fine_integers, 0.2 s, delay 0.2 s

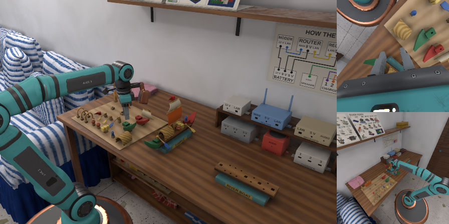R 387 2 965, 0 -1 -100, 47 88 -1, 36. Base. Camera -299 -938 1609, 63 61 -48, 69 -73 -1
38746,202,96544,7670,30434,-135,3589,0,0,0

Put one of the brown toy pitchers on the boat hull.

38599,11838,92430,4812,31022,-5,3589,1,26,0
